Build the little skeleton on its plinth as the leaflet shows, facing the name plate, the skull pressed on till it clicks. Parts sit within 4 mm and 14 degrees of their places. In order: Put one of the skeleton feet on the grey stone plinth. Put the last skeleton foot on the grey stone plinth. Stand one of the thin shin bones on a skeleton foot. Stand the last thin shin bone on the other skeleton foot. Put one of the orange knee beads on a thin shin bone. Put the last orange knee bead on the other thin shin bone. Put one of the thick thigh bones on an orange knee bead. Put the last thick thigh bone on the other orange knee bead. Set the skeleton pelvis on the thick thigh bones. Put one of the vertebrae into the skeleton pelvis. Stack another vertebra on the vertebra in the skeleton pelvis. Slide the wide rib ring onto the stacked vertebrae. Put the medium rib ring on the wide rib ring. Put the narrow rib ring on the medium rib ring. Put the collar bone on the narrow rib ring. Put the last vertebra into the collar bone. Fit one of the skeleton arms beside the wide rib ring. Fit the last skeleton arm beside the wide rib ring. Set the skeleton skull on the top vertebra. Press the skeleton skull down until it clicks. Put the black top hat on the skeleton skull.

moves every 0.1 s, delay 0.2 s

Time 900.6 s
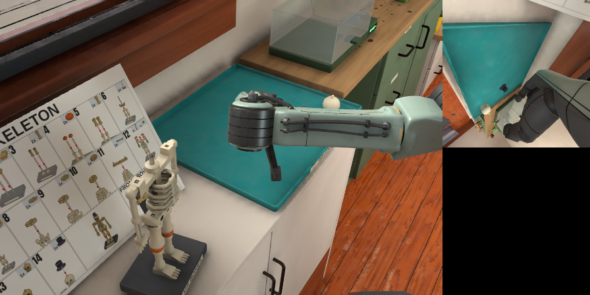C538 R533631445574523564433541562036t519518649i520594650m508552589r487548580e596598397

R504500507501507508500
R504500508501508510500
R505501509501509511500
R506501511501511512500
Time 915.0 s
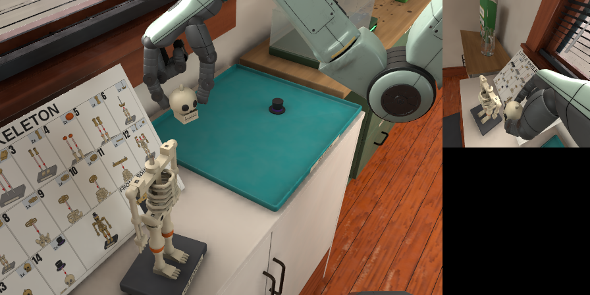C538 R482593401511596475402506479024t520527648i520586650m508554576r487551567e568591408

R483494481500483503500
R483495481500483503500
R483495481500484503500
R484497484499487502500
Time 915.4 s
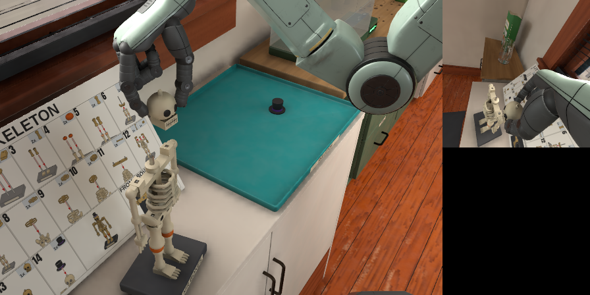C538 R474591392513597479411502454024t520527648i520586650m508554576r487551567e558586407

R487499487499489501500
R492501491499492500500
R496503495499495499500
R498502498
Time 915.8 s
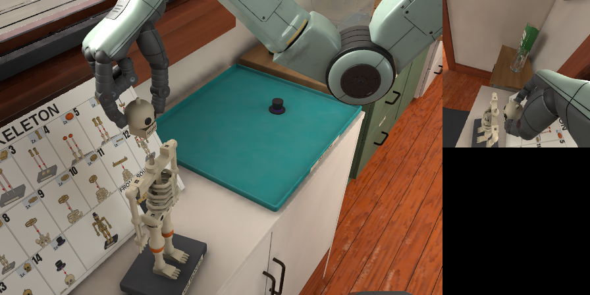C538 R468590385514597481422500437024t520527648i520586650m508554576r487551567e551582407

hold
hold
R505500494
R509501489
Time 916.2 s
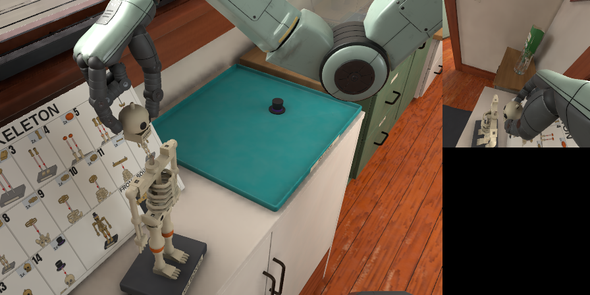C538 R467591384516597481424500435024t520527648i520586650m508554576r487551567e550581407

R511502486
R512503486501499499500
R509504489
R504504494
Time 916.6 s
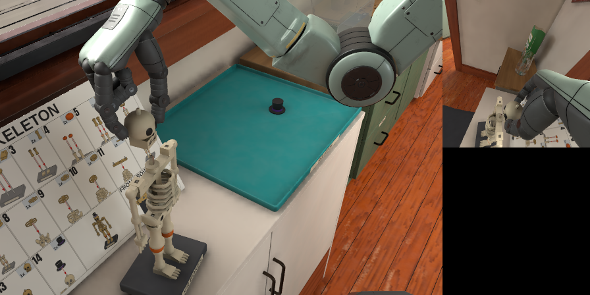C538 R471591380516597481424500435024t520527648i520586650m508554576r487551567e554584404

R502504498
R501504499
R501505500
R500505500
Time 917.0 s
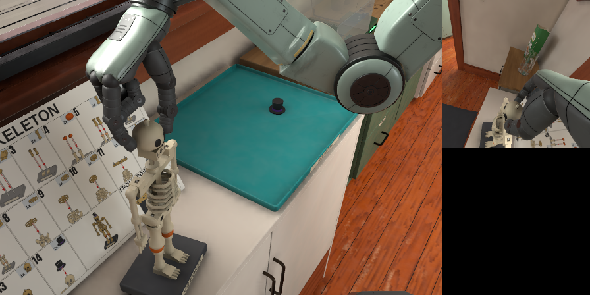C538 R473593377517597482425501434024t520527648i520586650m508554576r487551567e555585403

R500504500
R500504500
hold
hold
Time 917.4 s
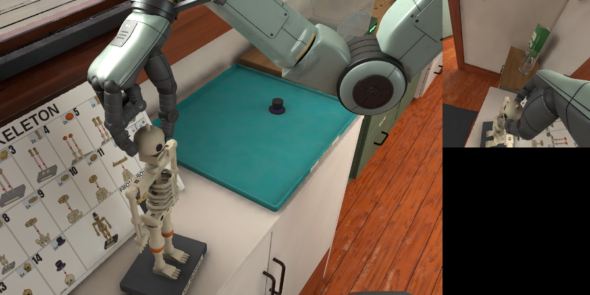C538 R473595377517597482425501434024t520527648i520586650m508554576r487551567e556585403

hold
R500501500
R500503500
R500504500
R500504500
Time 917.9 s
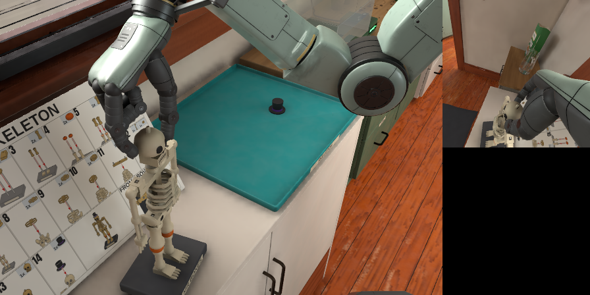C538 R473596377517597482425501434024t520527648i520586650m508554576r487551567e557586403

hold
hold
hold
Rt500507499i501493499
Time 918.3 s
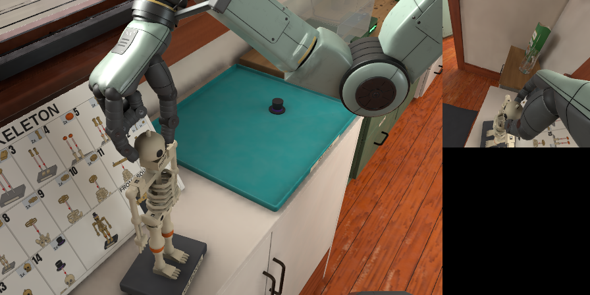C538 R473597377517597482425501434026t520525649i520587650m508554576r487551567e557586403

Rt500501500i500499500
Rt500499500i500501500
hold
Rt500499500i500501500
Rt500499500i500501500
Rt500495500i500505500m500500501r500500501
Rt500494500i500506500m500499506r500498506
Ri500504500m500500507r500497508
Rt499498500m500500507r500497508
R500498500i499500500m500500507r500499507
